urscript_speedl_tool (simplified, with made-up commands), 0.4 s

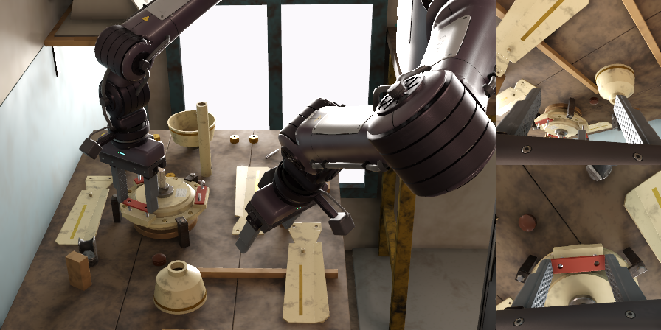R -219 775 1216, 0 100 0, -84 0 54, 57. L 5 714 1021, -33 87 37, -74 0 -67, 80. Base. Camera 861, -2 50 86, 100 3 0

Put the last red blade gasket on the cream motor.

right: speedl(in_tool([0.000, 0.000, 0.021, 0.00, 0.00, 0.00]), a=5)
right: rq_move(148)
left: speedl(in_tool([0.000, 0.000, 0.000, 0.00, 0.00, 0.00]), a=5)
left: rq_move(70)
set_base([0.000, 0.000, 0.000])
